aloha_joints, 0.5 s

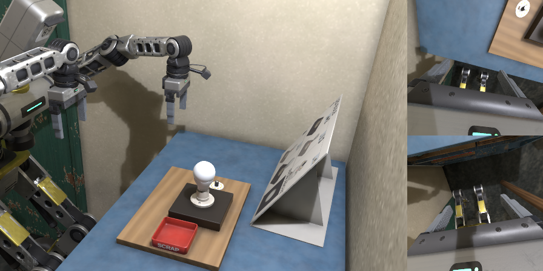R joints 137 37 -97 109 -48 98 -107, 320 -117 191, 0 0 -100, 0 -100 0, 110. L joints 124 -1 -128 32 138 -101 26, 561 92 182, 0 0 -100, 0 -100 0, 110. Torso joints 232. Base. Camera 907 -984 688, -21 86 -46, 96 26 5
[2.158, -0.011, -2.227, 0.562, 2.409, -1.767, 0.457, 1.00, 2.384, 0.641, -1.692, 1.904, -0.835, 1.710, -1.866, 1.00, 0.232, 0.000, 0.000, 0.000]

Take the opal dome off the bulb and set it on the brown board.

[2.149, -0.018, -2.228, 0.543, 2.408, -1.773, 0.450, 1.00, 2.381, 0.639, -1.694, 1.900, -0.837, 1.710, -1.870, 1.00, 0.232, 0.026, 0.000, 0.000]
